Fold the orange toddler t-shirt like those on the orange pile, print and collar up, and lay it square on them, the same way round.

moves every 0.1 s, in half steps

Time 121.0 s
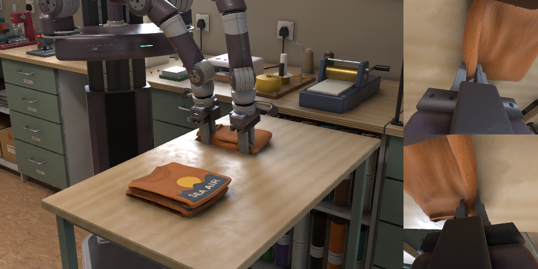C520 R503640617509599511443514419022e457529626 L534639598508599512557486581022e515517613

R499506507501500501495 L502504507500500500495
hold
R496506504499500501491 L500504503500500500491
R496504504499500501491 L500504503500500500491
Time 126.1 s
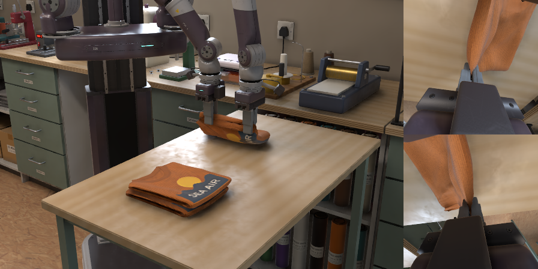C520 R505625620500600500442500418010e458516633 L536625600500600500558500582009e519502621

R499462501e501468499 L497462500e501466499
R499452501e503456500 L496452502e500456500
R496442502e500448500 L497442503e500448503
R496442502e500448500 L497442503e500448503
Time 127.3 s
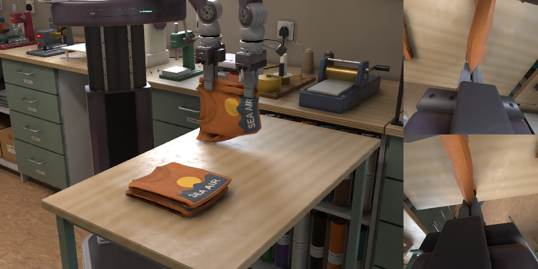C520 R505596620500600500442500418010e458488633 L536596600500600500557500582009e519474621

hold
L499498501
hold
hold
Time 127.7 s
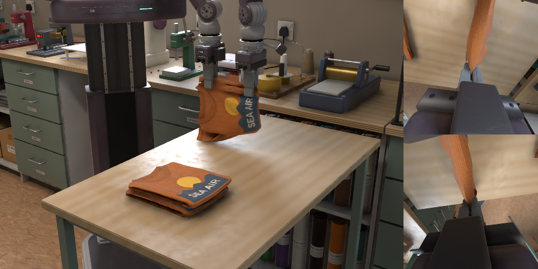C520 R505596619500600500442500418010e458488633 L536596600500600500558500582009e519473620

hold
hold
hold
hold
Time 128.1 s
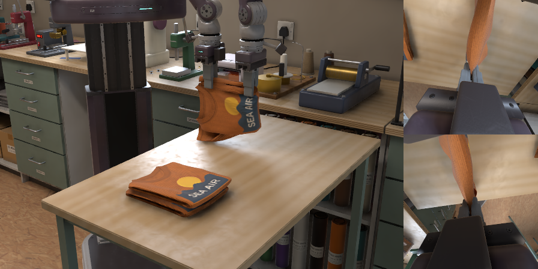C520 R505596620500600500442500418010e458488633 L536596600500600500557500582009e519473620

hold
hold
hold
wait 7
R497490503 L497488500
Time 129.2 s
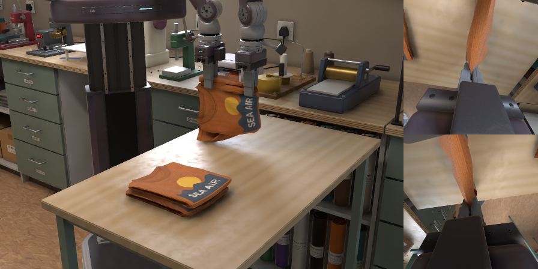C520 R505596620500600500442500418010e458488633 L536596600500600500558500582009e519473620

R496482502 L497480500
R496476499 L494474500
R494474497 L493472499
R493470496 L493470496
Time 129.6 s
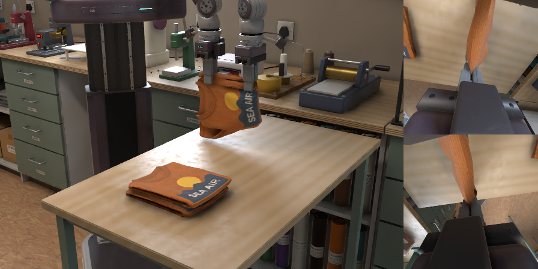C520 R505592619500600500442500418010e457484633 L535591600500600500557500582009e518469621

R491470495 L491470495
R490468493 L490470490
R488470492 L487470490
R490472490 L487470490
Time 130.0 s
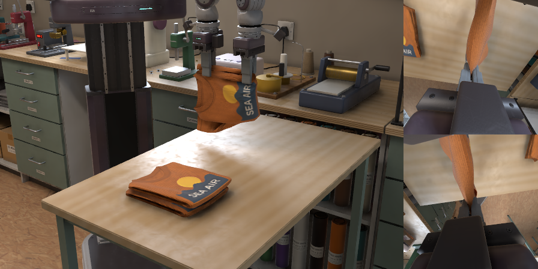C520 R503585617500600500442500418010e455478632 L534585598500600500557500582009e515465622

R488474489 L488474489
R486478486 L487478488
R484480485 L484480485
R483482483 L484482482
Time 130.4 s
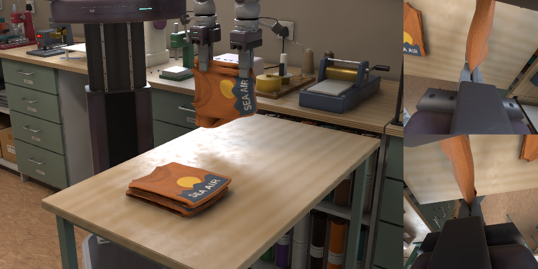C520 R501581614500600500442500418010e453474630 L531581594500600500558500582009e512461622

R484484482 L484484482
R486488486 L484486485
R487490490 L488488489
R491494495 L493494493
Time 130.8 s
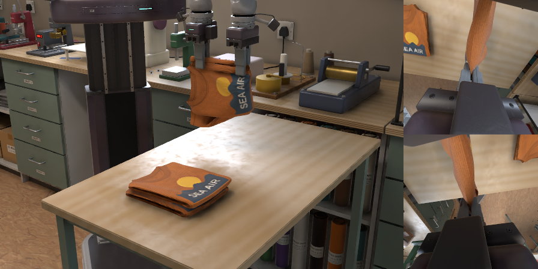C520 R498578611500600500442500418010e451472628 L529578591500600500558500582009e509460621

hold
hold
hold
L497496503
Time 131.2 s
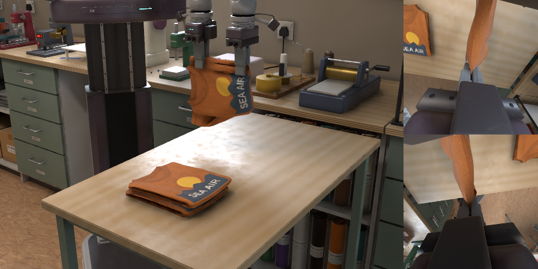C520 R498578610500600500442500418010e451472628 L529578590500600500558500582009e509460621

hold
hold
hold
B504497500
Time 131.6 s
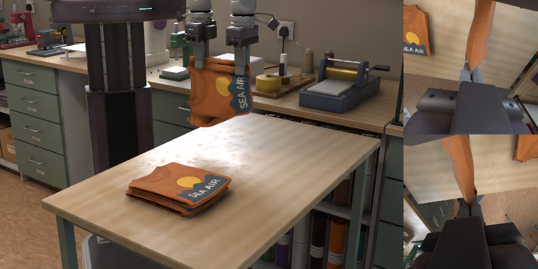C520 R498578610500600500442500418010e451472628 L528578590500600500558500582009e509460621

B514492500
B525485500
L496500490501500499500 B535478500
B543473500
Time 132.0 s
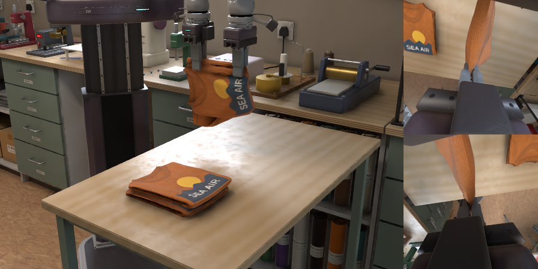C520 R495578601500600499442499418010e448472617 L526578581500600499557501582009e506460610

B549469500
B553467500
B554467500
B551469500
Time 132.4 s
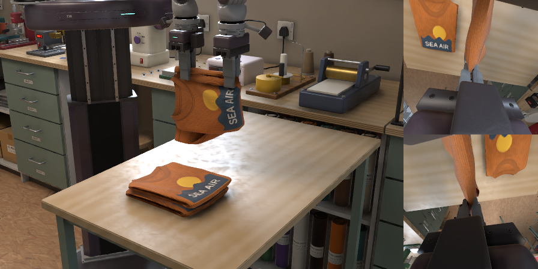C520 R488578573500600500442500418010e441472591 L519578553500600500557500582009e499460584

B546472500
B540475500
B531480500
R497496506 B520487500
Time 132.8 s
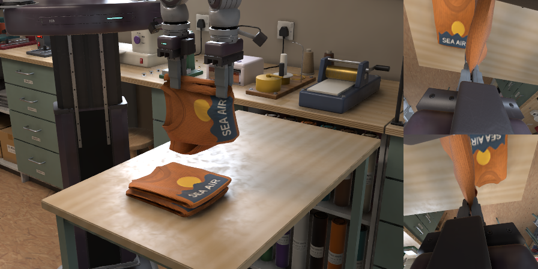C520 R483578553500600500442500418010e436472572 L513578533500600500557500582009e494460565

B509495500
hold
hold
hold
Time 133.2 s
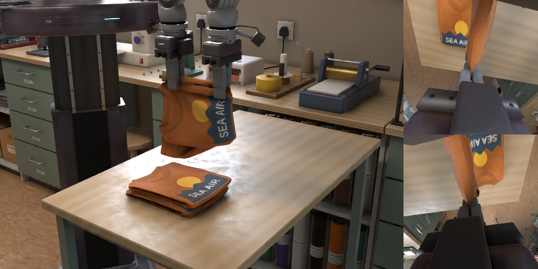C520 R483578552500600500442500418010e435471569 L513578532500600500557500582009e494460562

hold
hold
hold
hold
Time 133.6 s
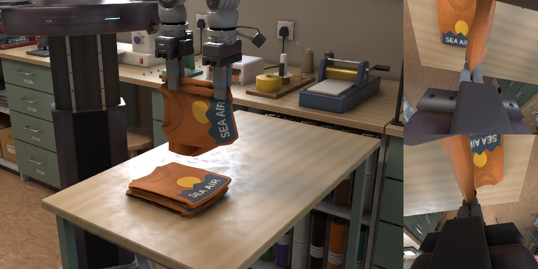C520 R482578551500600500442500418010e435472569 L513578531500600500557500582009e493460562

hold
hold
hold
hold
